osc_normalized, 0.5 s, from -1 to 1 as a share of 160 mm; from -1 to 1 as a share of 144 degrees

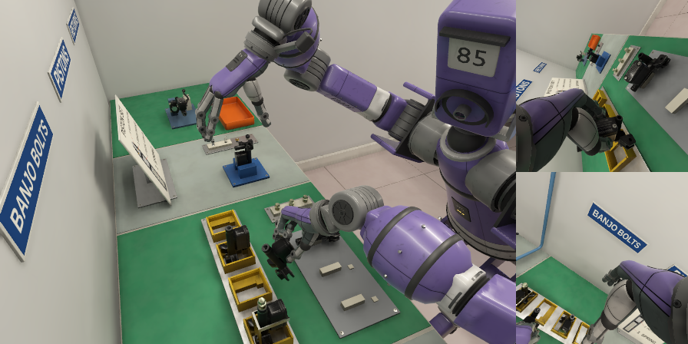R 586 -121 1182, 0 0 -100, 100 0 0, 96, tips 15 -12 123, 21 106 124, 4 106 125, -13 107 122. L 531 -15 925, 47 0 -89, 0 100 0, 27, tips 16 -25 124, 23 -65 125, 6 -69 125, -11 -43 55. Base. Camera 737 423 1491, -26 -76 -59, -93 36 -4

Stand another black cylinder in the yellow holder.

[0.000, 0.000, 0.000, 0.000, 0.000, 0.000, -1.00, 0.000, 0.000, 0.000, 0.000, 0.000, 0.000, 0.000, 0.000, 0.000, 0.000, 0.000, 0.000, 0.257, -0.036, -0.012, 0.000, -0.142, -0.003, 0.74, 0.000, 0.000, 0.000, 0.000, 0.000, 0.000, 0.000, 0.000, 0.000, 0.000, 0.000, 0.000, 0.000, 0.000, 0.000]
